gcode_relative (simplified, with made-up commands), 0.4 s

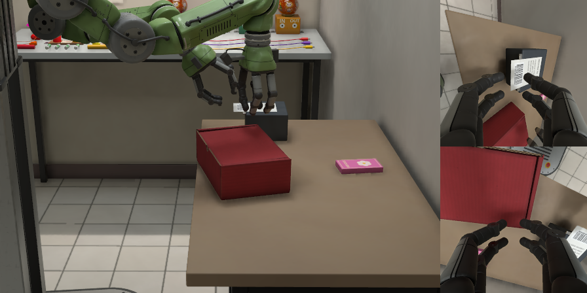R 509 -81 139, 0 0 -100, -30 95 0, 21, tips 18 -18 147, 18 18 147, -18 18 146, -18 -18 147. L 456 119 114, 61 -7 -79, 78 -9 61, 32, tips 18 24 146, 18 -24 147, -18 -24 147, -18 24 147. Base. Camera 265 -1606 625, 10 93 -36, 99 -10 0

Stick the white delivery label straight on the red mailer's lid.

T1 G91 G1 X0.0 Y0.0 Z0.0 A0.0 B0.0 C0.0 S20.6
T2 G91 G1 X10.4 Y-1.4 Z-19.9 A0.0 B0.0 C0.0 S32.0
